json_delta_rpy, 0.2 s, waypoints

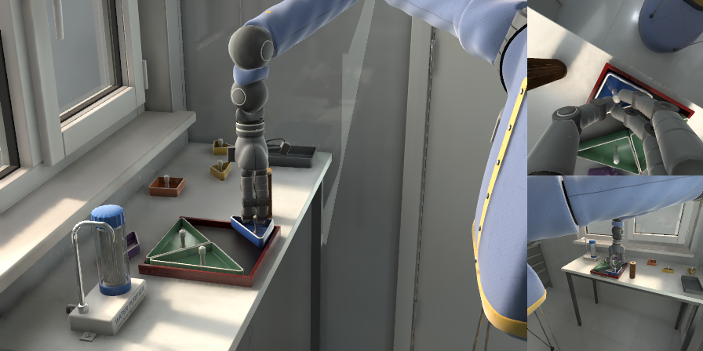R 616 -312 68, -2 7 -100, -37 93 7, 0, tips 0 -12 176, 15 15 178, -15 4 175. Base. Camera 282 1115 746, 20 -91 -37, -98 -20 -2

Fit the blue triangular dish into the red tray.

{"arm": {"position": {"x": -2.3, "y": -1.0, "z": -8.6}, "rotation": {"roll": 0.3, "pitch": -0.4, "yaw": 0.8}, "thumb": {"thumb_x": 0.0, "thumb_y": 7.5, "thumb_z": -3.6}, "index": {"index_x": 0.0, "index_y": -10.5, "index_z": -4.0}, "middle": {"middle_x": 0.0, "middle_y": -0.2, "middle_z": 0.0}}, "base": {"forward": 0.0, "left": 0.1, "turn_left": 0.1}}
